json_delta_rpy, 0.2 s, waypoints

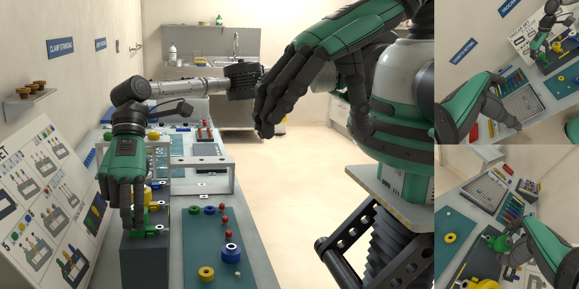R 550 76 160, 0 0 -100, 3 100 0, 49, tips 15 15 124, 24 78 125, 6 78 125, -10 40 66, -21 39 59. L 324 275 378, 0 0 -100, -100 0 0, 96, tips 15 12 123, 21 -106 124, 4 -106 125, -13 -107 122, -28 -104 102. Base. Camera 476 653 483, -11 -94 -32, -99 11 2

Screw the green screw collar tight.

{"right": {"position": {"x": 0.6, "y": 0.0, "z": -0.1}, "rotation": {"roll": -0.1, "pitch": -0.1, "yaw": -0.1}, "grip": 0.45, "thumb": {"thumb_x": 0.0, "thumb_y": 5.0, "thumb_z": 0.0}, "index": {"index_x": 0.0, "index_y": -4.0, "index_z": 0.0}, "middle": {"middle_x": 0.0, "middle_y": -4.0, "middle_z": 0.0}, "ring": {"ring_x": -0.1, "ring_y": -0.1, "ring_z": 0.0}, "little": {"little_x": -0.2, "little_y": 0.2, "little_z": -0.5}}, "left": {"position": {"x": 0.3, "y": 0.4, "z": -0.2}}, "base": {"forward": 0.0, "left": 0.1, "turn_left": 0.0}}
